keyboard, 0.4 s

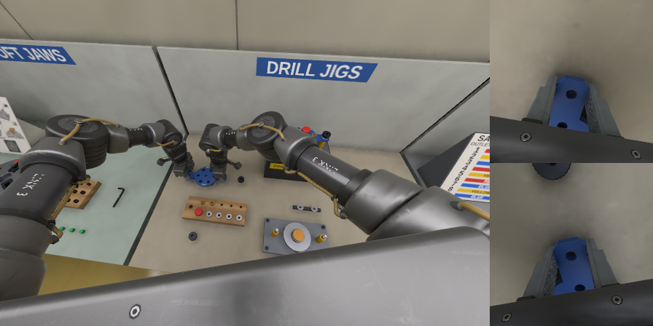R -108 693 417, 0 100 0, -6 0 -100, 34. L -276 693 428, 1 100 0, 6 0 100, 34. Base. Head -8 54. Camera 710, 0 81 59, 100 0 0

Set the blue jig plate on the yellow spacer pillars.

R> r7 x33 L> r7 x34
